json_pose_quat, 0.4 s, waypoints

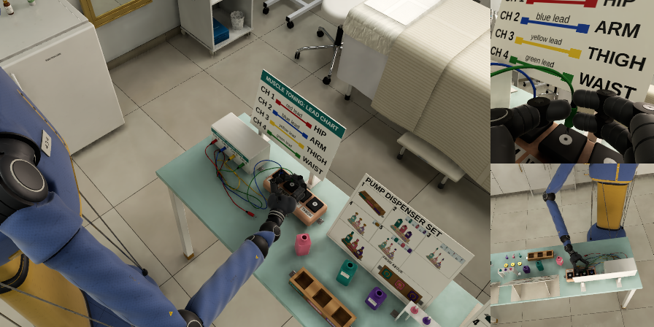R 907 -83 927, 71 71 -2, 70 -70 14, 1, tips 0 -13 159, 15 10 160, -15 11 161. Base. Camera 344 -920 2337, 24 55 -80, 92 -39 0
{"arm": {"position": [0.907, -0.083, 0.927], "rotation": [0.221, -0.638, -0.321, -0.664], "gripper": 0.001, "thumb": [0.000, -0.013, 0.159], "index": [0.015, 0.010, 0.160], "middle": [-0.015, 0.011, 0.161]}, "base": [0.000, 0.000, 0.000]}

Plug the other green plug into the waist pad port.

{"arm": {"position": [0.906, -0.082, 0.917], "gripper": 0.000, "thumb": [0.000, 0.002, 0.149], "index": [0.015, -0.002, 0.154], "middle": [-0.015, -0.002, 0.153]}}
